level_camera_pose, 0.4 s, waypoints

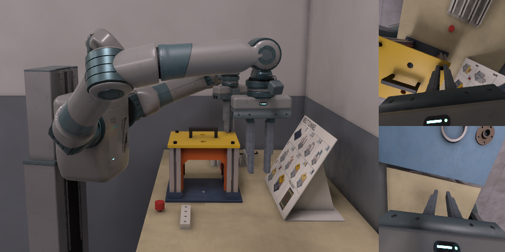R 160 304 1030, 0 100 0, -100 0 -6, 26. L 153 360 1744, 0 100 0, 87 0 49, 12. Base. Camera 580, 0 20 98, 100 0 0
R540576508500600500400500494026 L538590686500600500587500549012 B500500500

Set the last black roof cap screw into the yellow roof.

L538591686500600500561500579027
